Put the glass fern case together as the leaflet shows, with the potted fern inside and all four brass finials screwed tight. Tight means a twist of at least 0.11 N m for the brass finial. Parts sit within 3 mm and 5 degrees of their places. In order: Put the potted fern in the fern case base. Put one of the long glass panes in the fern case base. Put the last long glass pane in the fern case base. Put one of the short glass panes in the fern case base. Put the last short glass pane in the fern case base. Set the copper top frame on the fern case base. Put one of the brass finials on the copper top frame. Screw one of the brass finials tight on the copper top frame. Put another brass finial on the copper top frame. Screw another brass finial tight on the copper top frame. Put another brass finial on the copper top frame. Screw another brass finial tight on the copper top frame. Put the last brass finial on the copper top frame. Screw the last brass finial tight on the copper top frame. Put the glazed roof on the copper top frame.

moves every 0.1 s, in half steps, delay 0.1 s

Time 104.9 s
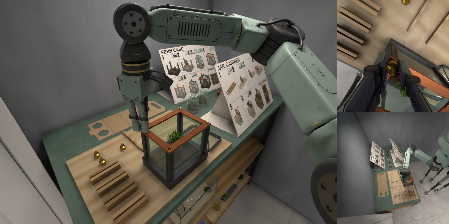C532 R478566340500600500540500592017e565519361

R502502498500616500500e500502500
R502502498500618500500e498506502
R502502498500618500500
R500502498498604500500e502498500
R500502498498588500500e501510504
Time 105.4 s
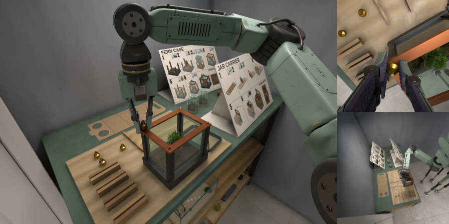C532 R478566340500600500600500504017e565518361

R500502498500578500500
R500502498500568500500
R500502498500566500500e498506502
R500502498500564500500
R500502498500564500500
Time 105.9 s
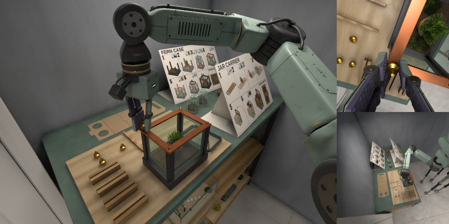C532 R478566340500600500586500449017e565518361

R500502500500566500500
R500502500500560500500
R500502500500548500500
R500502500500528500500
hold
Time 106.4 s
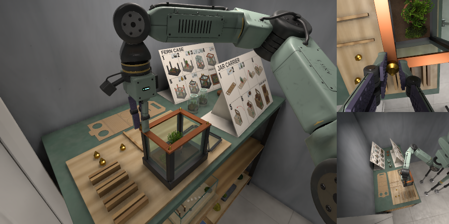C532 R478566340500600500552500414017e566514359

hold
R500502500500502500513
hold
hold
hold
hold
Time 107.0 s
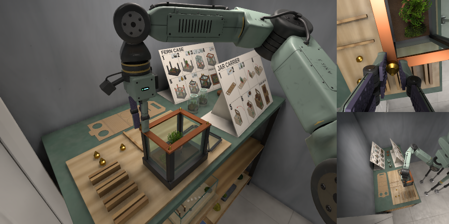C532 R478566340500600500550500414021e566514359

hold
hold
hold
R500486500
R500464500500496500500
R496432501500486500500
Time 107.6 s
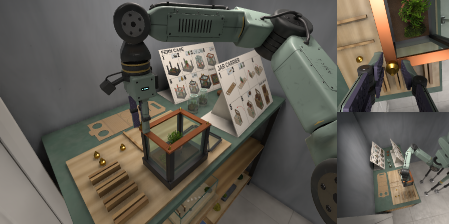C532 R478564340500600500550500414030e566513358

R491416506500470500506
R480440514500436500500e469502500
R471478520500404500500e460528512
R466512523500388500500e455548521
R466532523500386500500e457556521
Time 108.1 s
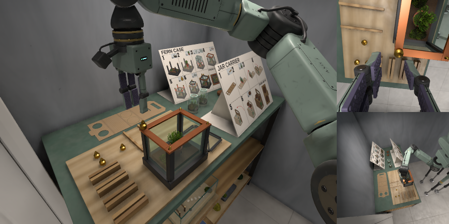C532 R473551343500600499588500452036e557517360

R466540523502386500500e461556518
R466542525502386500500e469538510
R466540525500386502500e476522505
R466540523500386502500e476526505
R466542523500384500500e476516501
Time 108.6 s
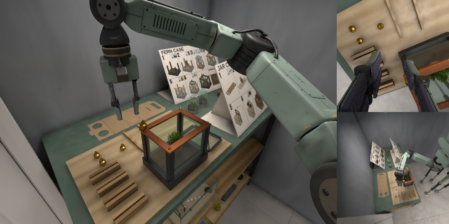C532 R464561349500600499586500550036e549527362

R466542523500386500500e480516500
R468544523500386502500e476528503
R470554522500390502500e473544505
R473572519502410502500e481550508
R480582514502434502500e489550508
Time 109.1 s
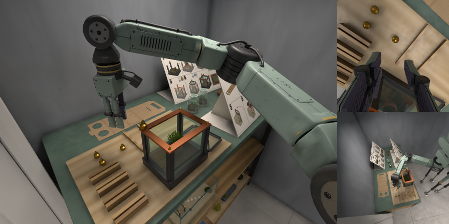C532 R456574355501600499503501600036e543536363

R489572508500462502500e495540507
R496552503500484500500e505526505
R500526500e505514503
Re502506502
hold
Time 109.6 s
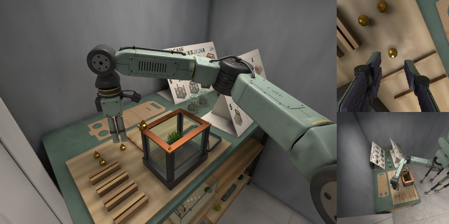C532 R454588356501600500479500598036e542542364

R500500500
R500502500
R500510500
R500520498
R498534500
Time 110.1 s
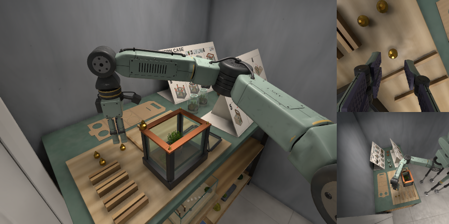C532 R454590356501600500479500598036e542543364

R498542500
R500546500e507518503
R502546500
R500538500
R500528500
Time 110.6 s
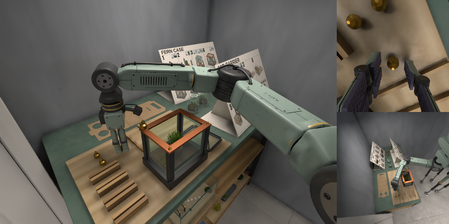C532 R454600356501600500479500598036e543547365

R500516500
hold
hold
R500502500500500500490
R500502500500500500490
R500502500500500500490
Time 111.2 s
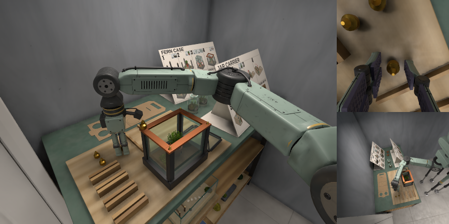C532 R454603356500600500479500598035e543549365

R500502500500500500490
R500502500500500500473
hold
hold
hold
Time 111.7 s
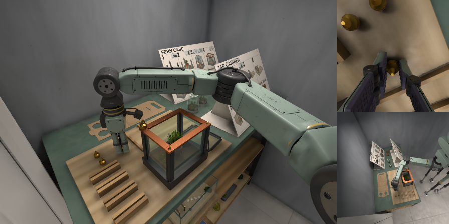C532 R453603356500600500479500598018e543550365

hold
hold
hold
hold
R500486502
R502466502500498500500
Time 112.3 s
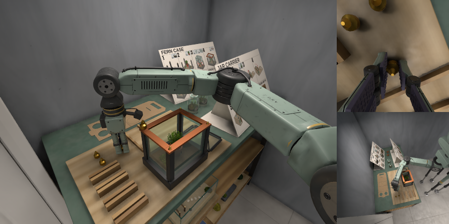C532 R453603356500600500479500598017e543550365

R504434501500492500500
R510410500500484500500e507452497
R523398504500468500500e518440497
R536400505500452500500e529428494
R550408507500430500500e540438496
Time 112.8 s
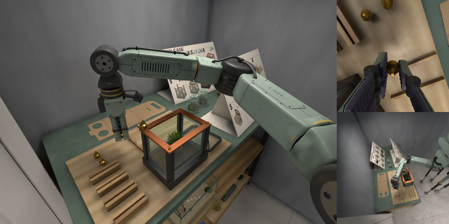C532 R457582357500600500463500593017e547536364

R563420510500412498500e556448497
R572436513500398498500e563458498
R576452512500392498500e567474499
R576466512500390498500e573480498
R576476512500390498500e571494500
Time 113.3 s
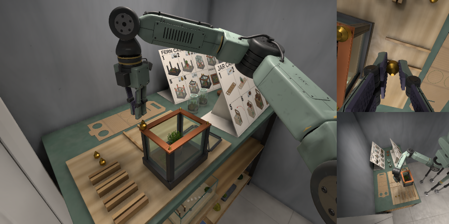C532 R472566359500600501410500543017e560528364

R578482511500390498500e575490496
R576484512500392498500e572492492
R578484513498390498500e575488487
R574484512498394498500e568504491
R565486512500404500500e562494486
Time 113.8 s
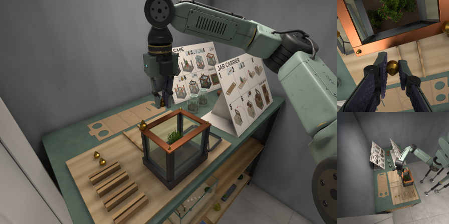C532 R493560363500600500415500448017e579525363

R555490510500418500500e551500488
R540490505500444498500e531506494
R525494503500464498500e516512499
R511498502500484498500
R502500502500494500500
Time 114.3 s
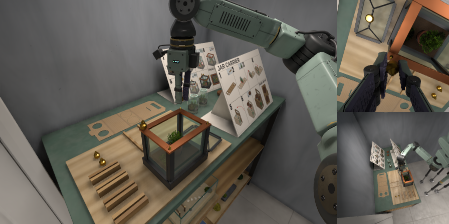C532 R505558365500600500462500407017e591526361

hold
hold
R500508500500492500500
R500516500500484500500
R500524500500482500500
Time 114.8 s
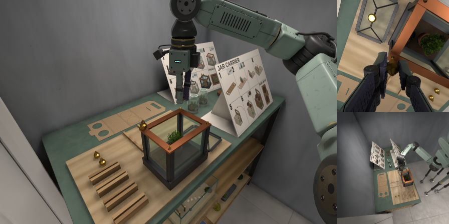C532 R506558365500600500467500406017e591527361

R498528500500486500500
R498526500500492500500
R500520500e504508501
R500514500e504500499
R500512500
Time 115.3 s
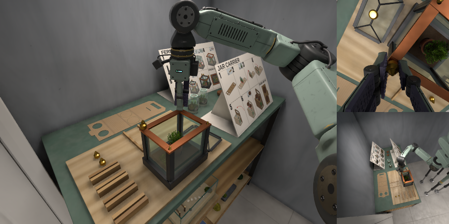C532 R505564365500600500477500403017e591532362

hold
hold
R500504500500520500500
R500504500500544500500
R500504500500576500500e508476490
